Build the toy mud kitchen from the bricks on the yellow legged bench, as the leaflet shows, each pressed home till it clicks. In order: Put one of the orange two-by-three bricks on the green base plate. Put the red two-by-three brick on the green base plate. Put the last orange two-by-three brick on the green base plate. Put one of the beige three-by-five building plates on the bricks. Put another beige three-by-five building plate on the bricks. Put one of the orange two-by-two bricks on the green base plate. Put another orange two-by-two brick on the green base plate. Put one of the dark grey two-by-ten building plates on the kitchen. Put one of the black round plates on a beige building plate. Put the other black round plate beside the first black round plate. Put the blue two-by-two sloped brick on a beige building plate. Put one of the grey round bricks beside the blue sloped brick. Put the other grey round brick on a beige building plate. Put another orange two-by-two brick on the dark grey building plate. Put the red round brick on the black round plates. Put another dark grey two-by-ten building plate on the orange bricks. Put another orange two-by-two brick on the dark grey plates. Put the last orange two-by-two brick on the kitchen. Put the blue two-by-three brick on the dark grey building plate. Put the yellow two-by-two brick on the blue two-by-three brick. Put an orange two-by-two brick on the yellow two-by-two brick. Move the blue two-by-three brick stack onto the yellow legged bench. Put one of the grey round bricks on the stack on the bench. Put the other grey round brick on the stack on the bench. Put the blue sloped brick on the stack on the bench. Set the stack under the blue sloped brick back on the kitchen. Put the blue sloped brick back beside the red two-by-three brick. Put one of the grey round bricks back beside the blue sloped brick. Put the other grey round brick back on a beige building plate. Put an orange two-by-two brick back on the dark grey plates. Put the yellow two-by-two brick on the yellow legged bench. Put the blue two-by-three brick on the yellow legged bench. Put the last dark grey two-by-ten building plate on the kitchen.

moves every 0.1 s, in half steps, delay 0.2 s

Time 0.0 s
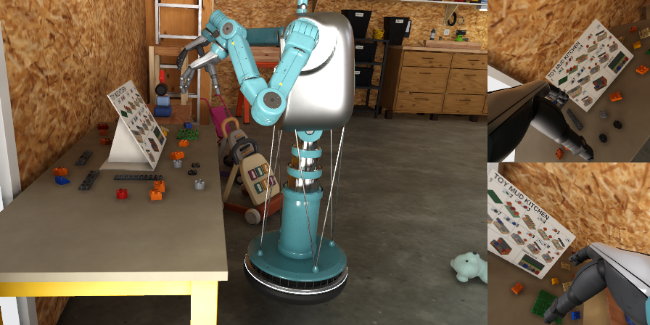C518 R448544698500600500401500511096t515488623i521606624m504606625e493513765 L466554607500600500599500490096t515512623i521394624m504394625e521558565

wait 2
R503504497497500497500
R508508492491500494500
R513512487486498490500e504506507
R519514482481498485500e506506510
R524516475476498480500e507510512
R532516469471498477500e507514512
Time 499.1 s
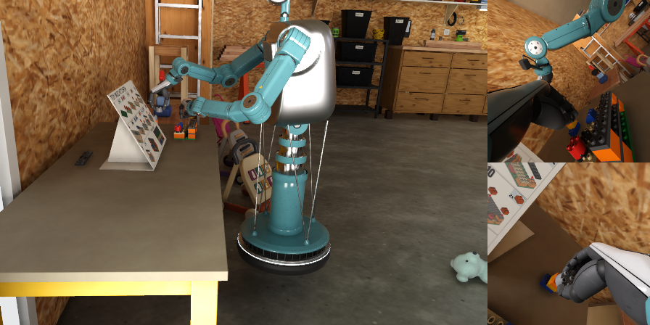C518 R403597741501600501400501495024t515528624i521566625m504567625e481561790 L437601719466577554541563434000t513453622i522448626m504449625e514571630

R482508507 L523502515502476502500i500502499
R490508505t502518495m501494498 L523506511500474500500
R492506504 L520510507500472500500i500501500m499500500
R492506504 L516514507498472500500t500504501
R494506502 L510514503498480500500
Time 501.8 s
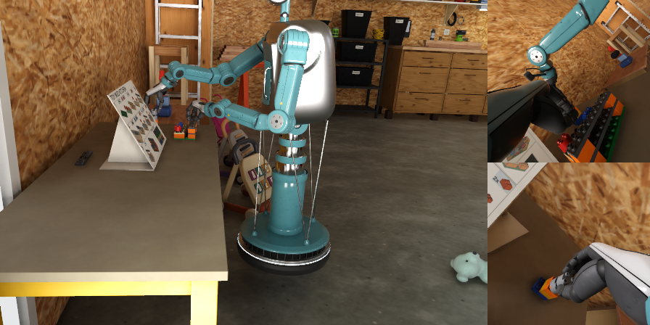C518 R397600743498600504400498494024t515528624i521565625m504569625e479559788 L444604723451577541559564451000t513456621i522449626m503450625e541587650

R500502500498504500500
R500504500498504500500
R500506500t500508498 Lt501501501
R500506500
R500504500
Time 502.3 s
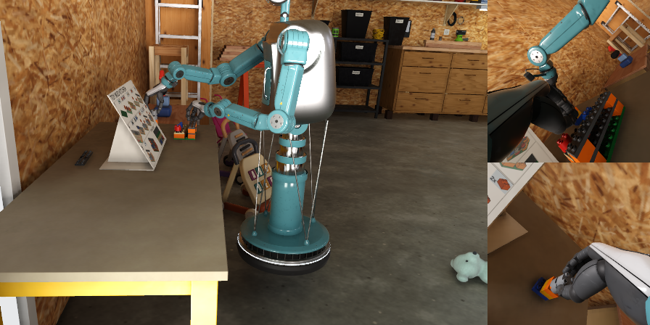C518 R397601743498600503400498496024t515528624i521565625m504568625e480559788 L444604723451577541559564451000t513456621i522449626m503450625e541587650

hold
hold
R502508500t500513497i500495499m500494498
R502514500t500516495i500493498m500493497
R500520500t501518495i500491498m500492498
R500522502t501519494m501492497 Lm501501499
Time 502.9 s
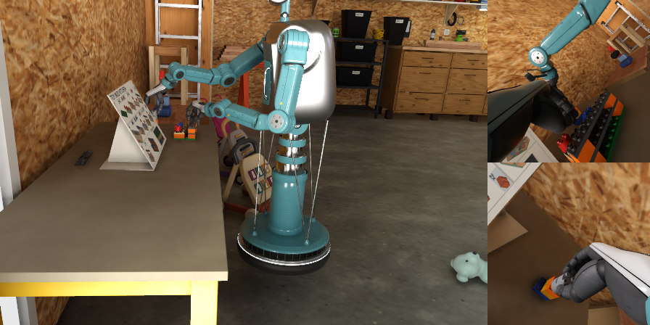C518 R397602743498600503400498496024t515528624i521565624m504568625e480560788 L444604723451577541559564451000t513456622i523449626m503450625e541587650

hold
R502518502
hold
hold
R502508502t501509498i500496499m500496499
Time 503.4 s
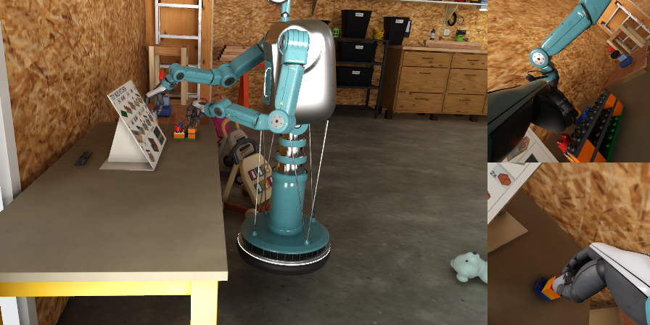C518 R397603743497600503400497496022t514529624i521564624m504568624e480560787 L444604723451577541559564451000t514456622i523449626m504450625e541587650

R502502502t500500501i500500501m500499500
R500500502t500499500i500501500m500501500
Rt500499500i500501500m500501500 L500500500
Rt500499499i500502499m500502500 Lt500502500
Rt500498500i500503500m500503500 Lm500501500
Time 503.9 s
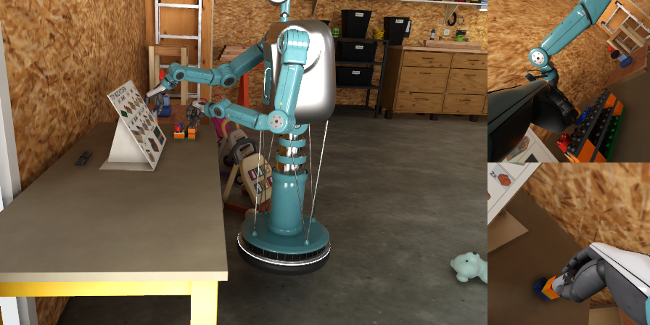C518 R397602743498600503400498496026t515527624i522565625m504570624e480560787 L444604723451577541559564451000t514456622i523449626m504450625e541587650

Rt500490500i500511500m500509500
R500498500i499510501m500507501
R500488500m500504500
R500476500
R500460500i500501500m500499500e490484509
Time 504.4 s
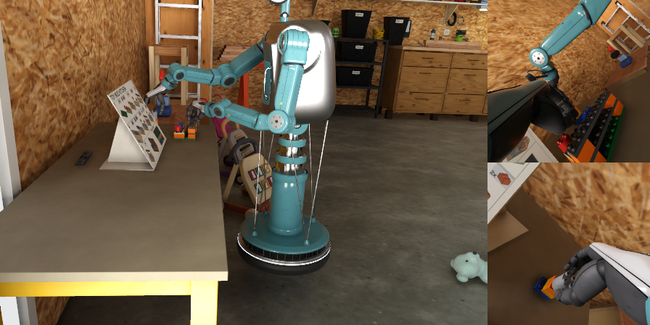C518 R397602743498600503400498496044t514518624i521575625m504578625e480560788 L444604723451577541559564451000t514457621i522449626m504450626e541587650

R502452500t501501501i500499500m500499501e489482511
R520460497500492500500i500499500
R540478494500482500500m500499500
R544490496500466500500
R540498496500450498500i500501500
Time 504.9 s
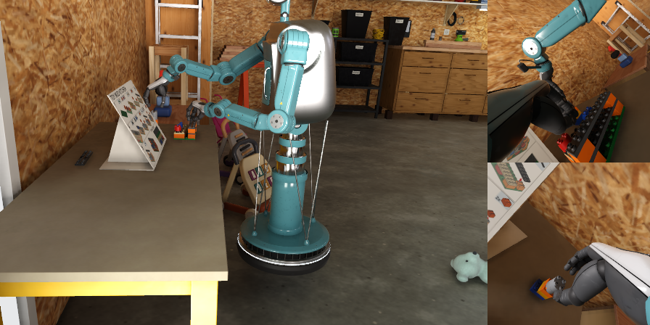C518 R400593742498600503400498492044t515517625i521576626m504577626e479558790 L444604723451577541559564451000t514457621i522449626m504450626e541587650

R538502496500442496500 Lm500501499
R536504496498440498500
R536504496498440498500 Lt500500501i500501500
R536506496498438498500
R534508496500438498500
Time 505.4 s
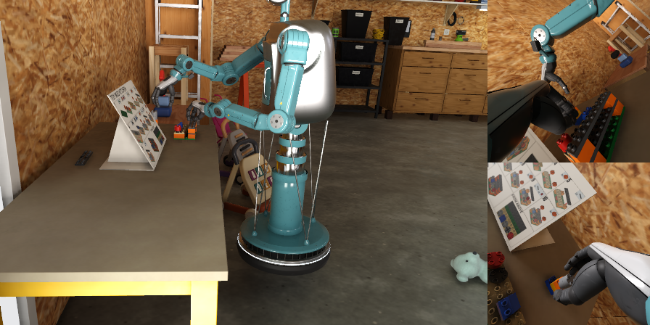C518 R410592741497600502415498448044t515518625i521577626m504576625e483560802 L444604723451577541559564451000t514457621i522449626m504450625e541587650

R534510496500440498500
R534512496500440496500 Lt500501500i499502499
R532514496500440496500
R530518496500440498500
R528520497500440498500
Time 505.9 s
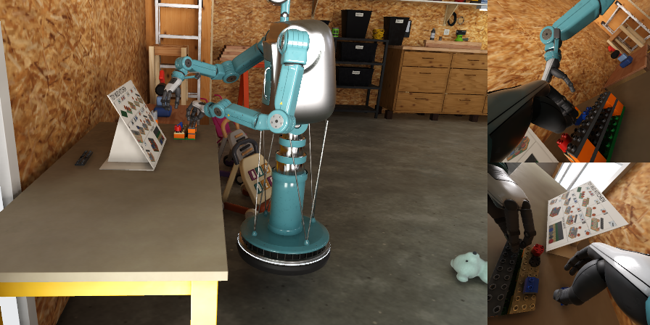C518 R420595740499600501455500411044t515518625i521577626m504576625e483557808 L444604723451577541559564451000t514456622i522449626m504450625e541587650

R528526497500442498500
R526528497500446498500
R524532499500466500500 Li500501500
R520532499500488500500
R512522499
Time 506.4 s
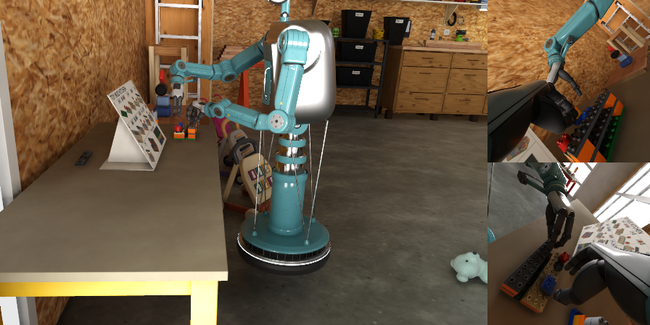C518 R427601739500600500504500400044t515518625i521577626m504576625e481556804 L444604723451577541559564451000t513456622i522449626m504450625e541587650

R504508500
hold
hold
R498510502 L496506506
R498522502 L493512512
